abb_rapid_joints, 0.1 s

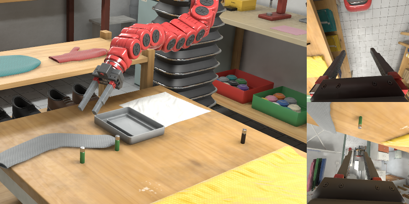R joints 38 21 21 9 24 -16 -6, 415 -893 1020, 32 -77 -55, 92 39 0, 35. L joints 31 37 -34 5 23 -39 46, 592 -43 1110, 0 0 -100, 0 100 0, 80. Torso joints 714. Camera 1510 -1632 1581, -69 62 -38, 64 76 6
T_ROB_R: MoveAbsJ [37.6,21.1,21.5,9.2,24.2,-16.5,-6.5], vmax, fine, tool0;
T_ROB_R: g_MoveTo 35.2;
T_ROB_L: MoveAbsJ [31.2,37.2,-33.8,5.2,22.5,-39.2,45.7], vmax, fine, tool0;
T_ROB_L: g_MoveTo 80.0;
Set_torso [714.3];

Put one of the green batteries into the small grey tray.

T_ROB_R: MoveAbsJ [37.9,21.0,21.3,9.2,24.0,-16.5,-6.3], vmax, fine, tool0;
T_ROB_L: MoveAbsJ [31.3,37.2,-33.9,5.2,22.4,-39.1,45.8], vmax, fine, tool0;
Set_torso [691.3];
